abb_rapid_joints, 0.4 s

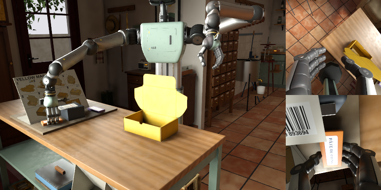R joints 82 35 -128 28 -54 30 43, 652 -545 40, 9 -5 -99, 58 82 2, 50, tips 0 -38 145, 23 32 146, 0 29 147, -23 28 147. L joints 142 69 -120 132 -80 5 -100, 482 328 355, 41 -1 -91, 31 -94 15, 40, tips 0 30 145, 23 -28 147, 0 -28 146, -23 -28 146. Torso joints 824. Base. Camera 1715 358 510, -92 -29 -25, -30 95 -3
T_ROB_R: MoveAbsJ [82.2,34.5,-128.3,28.2,-54.4,29.5,43.3], vmax, fine, tool0;
T_ROB_R: g_MoveTo 49.8;
T_ROB_R: Set_thumb [0.0,-38.3,144.5];
T_ROB_R: Set_index [23.0,31.7,145.7];
T_ROB_R: Set_middle [0.0,29.2,146.7];
T_ROB_R: Set_ring [-23.0,28.4,146.6];
T_ROB_L: MoveAbsJ [141.9,69.5,-119.8,131.7,-80.3,4.5,-99.9], vmax, fine, tool0;
T_ROB_L: g_MoveTo 40.3;
T_ROB_L: Set_thumb [0.0,29.9,144.7];
T_ROB_L: Set_index [23.0,-28.2,146.5];
T_ROB_L: Set_middle [0.0,-28.2,146.4];
T_ROB_L: Set_ring [-23.0,-28.1,146.2];
Set_torso [824.1];
Set_base [0.0,0.0,0.0];

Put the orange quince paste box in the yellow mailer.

T_ROB_R: MoveAbsJ [89.0,34.4,-131.7,28.0,-59.6,32.9,41.1], vmax, fine, tool0;
T_ROB_R: g_MoveTo 34.7;
T_ROB_R: Set_thumb [0.0,-22.3,142.0];
T_ROB_R: Set_index [23.0,29.9,145.6];
T_ROB_R: Set_middle [0.0,16.8,144.0];
T_ROB_R: Set_ring [-23.0,15.3,143.6];
T_ROB_L: MoveAbsJ [142.2,69.5,-119.6,131.8,-80.6,4.9,-99.8], vmax, fine, tool0;
T_ROB_L: Set_thumb [0.0,30.3,144.6];
T_ROB_L: Set_index [23.0,-28.2,146.4];
T_ROB_L: Set_middle [0.0,-28.2,146.3];
Set_torso [822.2];
Set_base [0.0,-0.1,0.0];
